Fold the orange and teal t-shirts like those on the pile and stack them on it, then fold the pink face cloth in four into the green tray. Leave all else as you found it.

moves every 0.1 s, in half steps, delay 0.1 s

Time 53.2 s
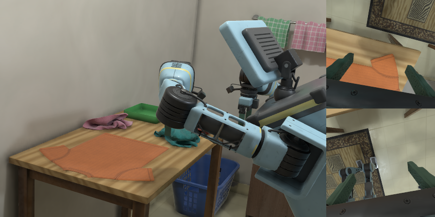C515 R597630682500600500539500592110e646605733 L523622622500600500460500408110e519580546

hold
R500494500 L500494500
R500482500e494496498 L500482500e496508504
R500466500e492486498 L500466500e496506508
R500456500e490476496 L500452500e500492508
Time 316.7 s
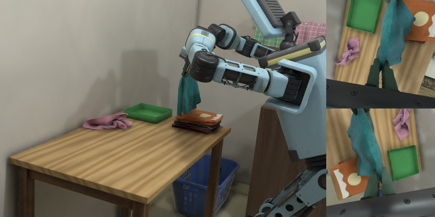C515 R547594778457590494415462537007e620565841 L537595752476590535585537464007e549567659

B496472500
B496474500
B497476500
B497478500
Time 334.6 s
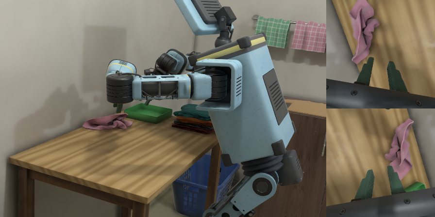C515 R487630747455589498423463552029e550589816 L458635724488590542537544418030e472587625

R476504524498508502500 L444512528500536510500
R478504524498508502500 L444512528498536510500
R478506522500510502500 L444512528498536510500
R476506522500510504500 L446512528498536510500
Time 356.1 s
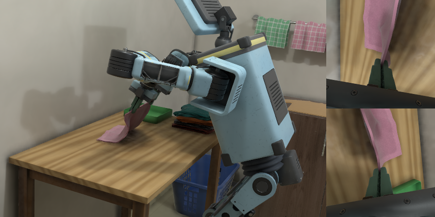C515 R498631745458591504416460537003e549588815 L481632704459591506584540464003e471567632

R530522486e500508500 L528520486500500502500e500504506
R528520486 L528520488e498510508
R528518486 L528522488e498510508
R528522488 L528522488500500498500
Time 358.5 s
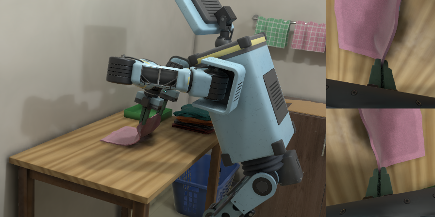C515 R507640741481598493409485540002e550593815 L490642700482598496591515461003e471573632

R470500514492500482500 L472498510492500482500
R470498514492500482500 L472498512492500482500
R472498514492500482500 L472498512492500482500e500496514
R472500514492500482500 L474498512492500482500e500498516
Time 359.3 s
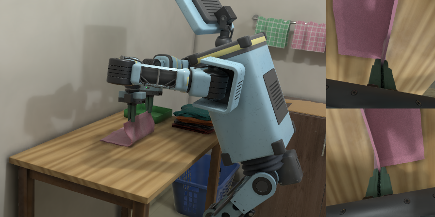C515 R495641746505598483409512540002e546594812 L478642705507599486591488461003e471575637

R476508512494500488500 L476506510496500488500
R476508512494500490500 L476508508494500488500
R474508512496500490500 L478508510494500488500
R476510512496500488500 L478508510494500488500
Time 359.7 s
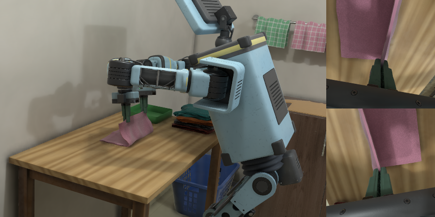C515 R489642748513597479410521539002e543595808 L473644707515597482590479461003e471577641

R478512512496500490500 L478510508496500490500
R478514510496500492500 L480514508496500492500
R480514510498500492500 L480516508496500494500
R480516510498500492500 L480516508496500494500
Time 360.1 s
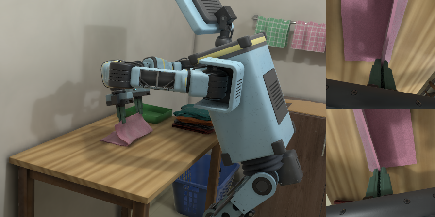C515 R484645751520595476412529538002e540596804 L469646710521595479588472462003e471580646

R480516510498500494500 L480514508498500492500
R480516510498500494500 L480514508498502492500
R480516510498500492500 L480514508496500492500
R480516510498500492500 L482516508496500494500
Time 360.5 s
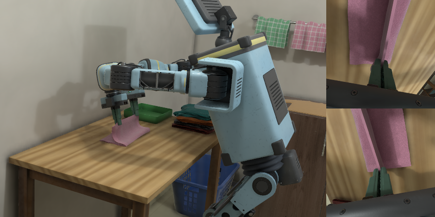C515 R480649753525593474414534537002e537597799 L464649711527593477586466462003e472583651

R484516508498500494500 L484516506498500496500
R488516506 L486516504498500496500
R490516506498500498500 L488516504498500496500
R488516508498500496500 L490516504498500496500
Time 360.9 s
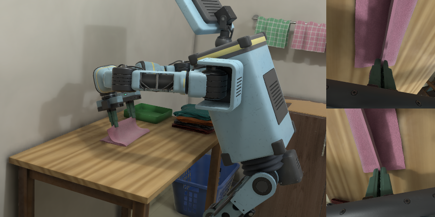C515 R476652754528592472415537537002e534599795 L461653713530592476585463463003e473586656

R488516508 L490516504
R490516506500500496500 L488516504498500498500
R490518506 L488516504498500496500
R490516506500500496500 L490516502
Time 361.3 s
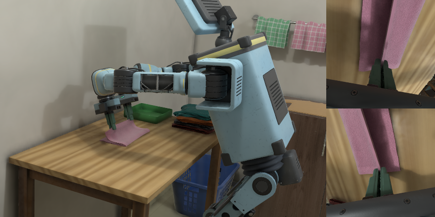C515 R474655755531591471416540537002e532600791 L459656714532591475584460464003e474589660

R492510504500500498500 L494510500
hold
hold
hold
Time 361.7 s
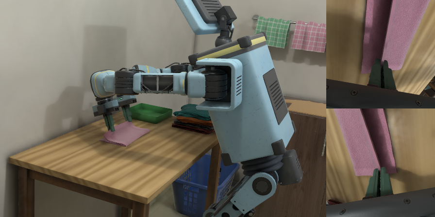C515 R473657755531590471416541537002e531600789 L458658714533591475584460463003e475590661

R498506504 L496506502
R494514504 L492514502
R494518504 L492518500
R494514502 L492516500
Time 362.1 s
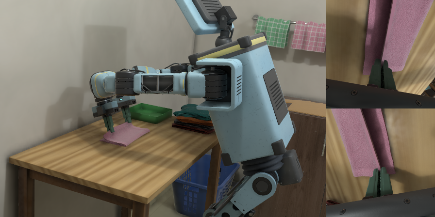C515 R472659756531590471416541537002e531601787 L457660715533591475584460463003e475591663

R496508502
hold
hold
hold
R500500502500500500510 L498500500500500500510
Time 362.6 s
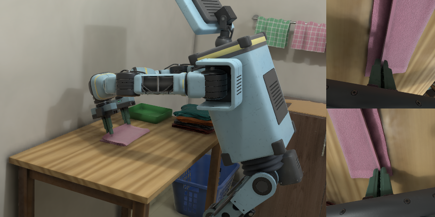C515 R471660756531591471416540537002e530601786 L456661715532591475584460463003e476592664

R498500502500500500509 L496500500500500500509
R496500502 L496500502
R496498500502500502506 L496498502500500500506
R496498500 L496498502500500502500
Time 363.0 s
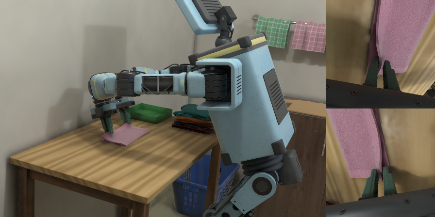C515 R471660756530591471416540537017e530601785 L455661715532591475584460464012e476592664

R496498502 L496498502500500502508
R490496504502498506500 L490496506502500506500
R482492508504498512504 L482494508506500510510
R478490510506500512500 L480492510506500512500
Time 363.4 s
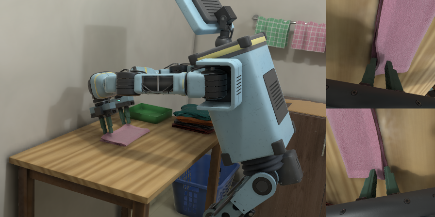C515 R468659757526593473414535537022e530600786 L453660716528593477586465463022e476591664

R480490510506502512504e500486514 L480490508506500514504
R486480506508500516500 L486478506506502518500
R494464504508500520504 L494464502508500520504
R496454500508500522500 L498454502510500522500
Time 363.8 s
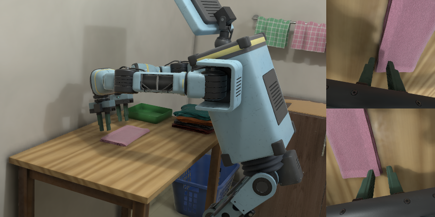C515 R465654759515596478411523539030e532596792 L450655717516597481589478461030e473586659

R498456500508500522504 L500458500510500520504
R498458500508500522500 L498458502510500520500e492458466
R498460500508500520500 L496460502508500520500
R498474500506500512500 L498474500506500512500
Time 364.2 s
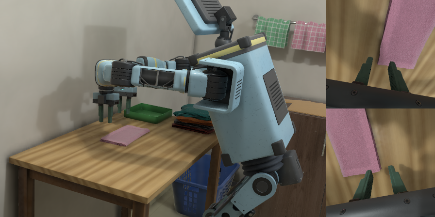C515 R465645759499599485408505540034e536592800 L450646717501599488591495460034e472577651

L500494500502500504500
hold
hold
R514492518498514498500 L504504494502514498500
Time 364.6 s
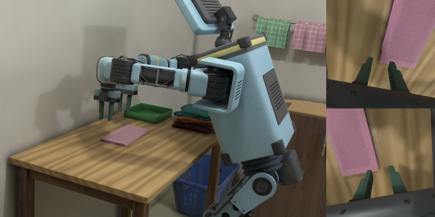C515 R465644759498599486408503540034e536591801 L449645718499599489592497460034e471577650

R530486536498528496503 L508508490504528498500
R536484546498534496500e536488548 L508510488504534500500
R536484544498534496500 L508510488506536500500
R536482544498534494500 L508510488506536500500
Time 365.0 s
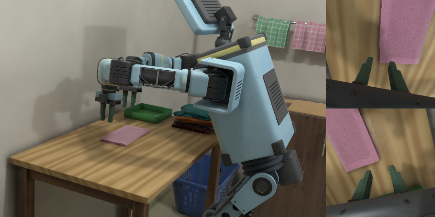C515 R472641768497599485420506560037e544590810 L451647715497600493580498439034e471578645

R534482542498534494500 L508510488506534500500
R534484542498534496500 L508512488504534498500
R536484542498534496500 L508510488504534498500
R536484544498534494503 L510510490506534500500
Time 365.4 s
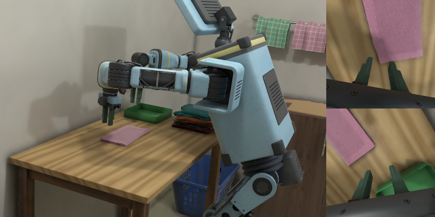C515 R479637777496599485439510578037e552589818 L453650713497600498561500421034e470579639

R534484544498534494500 L510510488506534500500
R534484542498534496500 L508512488504534498500
R534484542498534496500e544486528 L508510488504534498500
R536484544498534494500 L510510488506536500500
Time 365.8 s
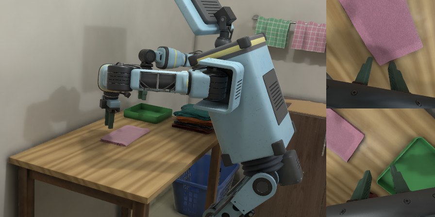C515 R487634786496599484461513591040e561587825 L455652710498600502539503408034e470581634

R536482544498534496500 L510510488506534500500
R536484542498534496503 L510512488504534498500
R534484542498534496500 L508510488506534498500
R534484544498532494500 L510510488506534500500
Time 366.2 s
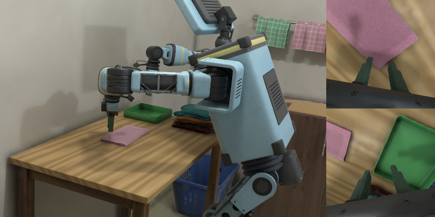C515 R494630796494599484486515598043e571585829 L457654708499600507513507401034e471582629

R536482544498534494500 L510510488504534500500
R534482544498534496500 L510508490504534500500
R534484544498534496500 L508510488506534498500e502500480
R536484542498534496503e544486514 L510510488506534498500
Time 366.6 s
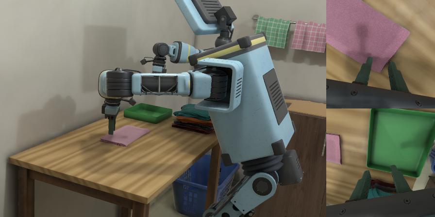C515 R502627805494598484512517598043e580584833 L459656705502599511488511401034e471583624

R536484542498534496500 L510510488504534500500
R534482544498532494500 L510508488504534500500
R532486542498530494500 L510510488506532498500
R520492526498520498500 L506508492504520498500
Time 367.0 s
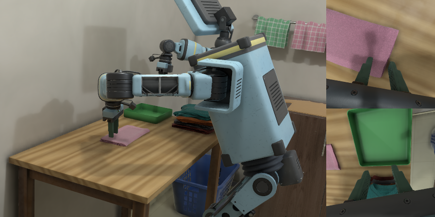C515 R509623815493598484536517592046e589582835 L461658702506599514463515408034e472585621

hold
hold
hold
hold
